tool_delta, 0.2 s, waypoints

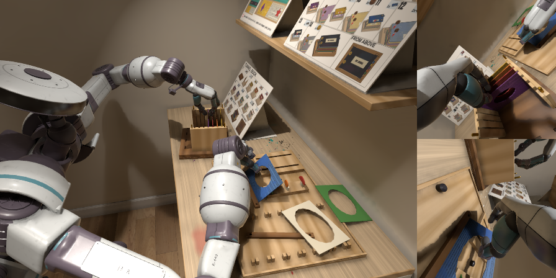R 154 678 863, 69 71 15, -19 -2 98, 27, tips 24 25 133, 25 91 135, 9 54 93. L -31 577 1128, 10 97 22, -99 9 6, 8, tips 22 -44 153, 30 -72 154, 6 -73 155. Base. Camera 746, -3 54 84, 100 5 0

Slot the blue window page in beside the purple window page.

R499501506t500500500i500501500m500500500 L500500500500500500501t500500500i500501500m500500500
